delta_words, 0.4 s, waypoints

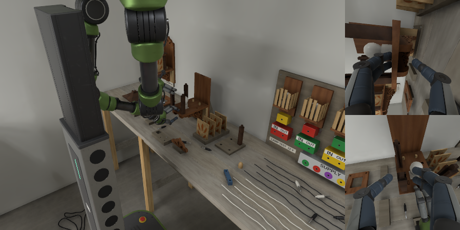R -23 654 1455, 71 58 40, 50 -2 -86, 42, tips 0 -30 146, 12 29 147, -12 29 146. L 1 797 1404, 80 14 58, -12 99 -8, 40, tips 0 29 146, 12 -28 147, -12 -28 147. Base. Camera 1711, -1 50 87, 100 3 0

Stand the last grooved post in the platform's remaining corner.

R right 63 up 45 near 2 tipleft 1 open 1t500499500i500501500m500501500 L left 3 down 9 near 1 tipnear 1 tipleft 2 close 15t500499500i500516497m500516496 B500500500
